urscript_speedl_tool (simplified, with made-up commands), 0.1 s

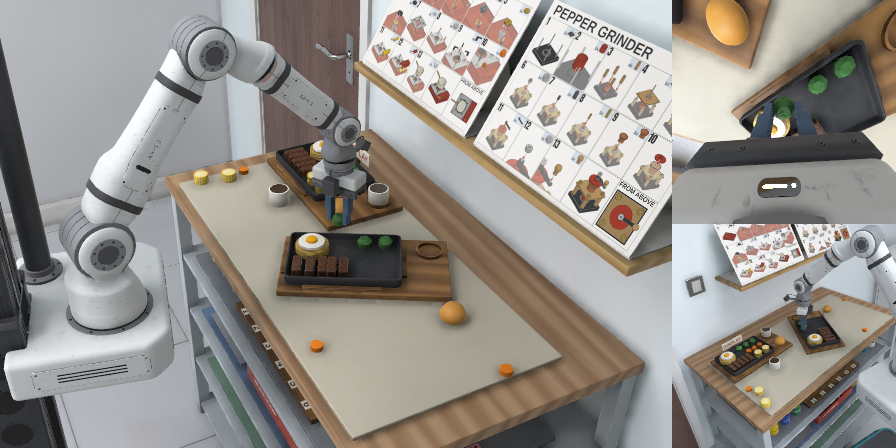R 10 1015 1554, 0 100 1, 84 1 -54, 30. Base. Camera 1968, 0 55 83, 100 0 0

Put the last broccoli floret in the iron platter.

speedl(in_tool([-0.020, 0.033, 0.067, 0.00, 0.00, 0.00]), a=5)
rq_move(195)
set_base([0.000, 0.000, 0.00])
